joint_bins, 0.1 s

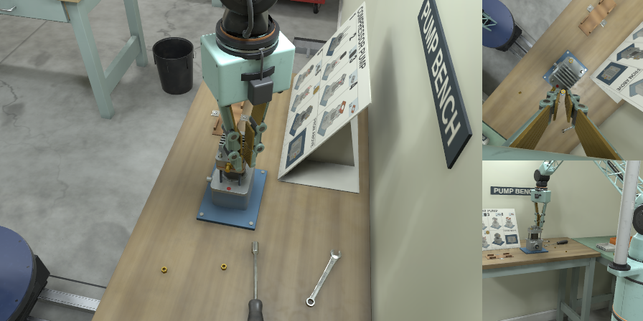R joints -8 49 79 0 51 62, 938 126 187, 0 0 -100, 81 58 0, 14. Torso joints 164. Base. Camera 1027 -374 725, -12 67 -74, 98 20 2

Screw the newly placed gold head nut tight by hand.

128 127 130 128 126 157 12 128 128 128 128
